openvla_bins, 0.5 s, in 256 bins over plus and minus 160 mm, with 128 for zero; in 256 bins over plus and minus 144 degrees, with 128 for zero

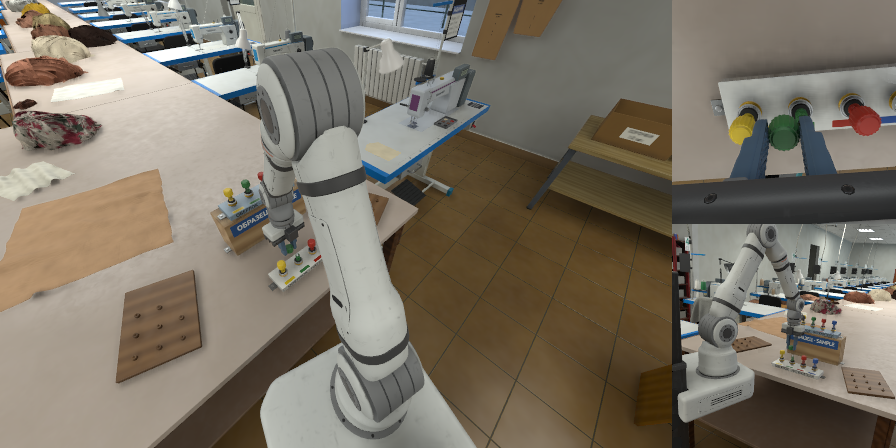R -148 75 780, 0 69 72, 71 -51 49, 26. Base. Camera 730, 0 -69 -73

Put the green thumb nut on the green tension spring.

142 136 141 128 128 128 30 128 128 128
